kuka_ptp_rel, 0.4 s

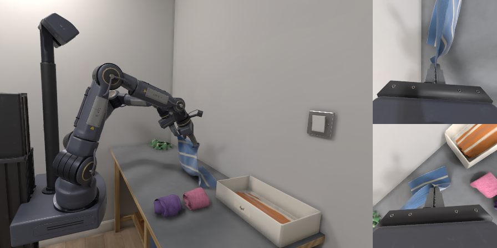R joints -48 30 -43 89 -1 39 41, 586 -128 986, 53 6 -85, -43 -84 -33, 2. L joints 19 41 62 85 -74 71 -38, 591 125 987, 50 0 -86, -86 0 -50, 2. Torso joints 409. Base. Camera 83 -1029 1231, 44 89 -14, 90 -44 4

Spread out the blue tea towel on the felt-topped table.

R: PTP_REL {A1 0.01, A2 -1.93, A3 1.22, A4 7.29, A5 -0.46, A6 -1.15, A7 -2.35}
R: GRIP(1.4)
L: PTP_REL {A1 3.22, A2 -0.20, A3 1.03, A4 7.29, A5 1.95, A6 0.02, A7 3.56}
L: GRIP(0.3)
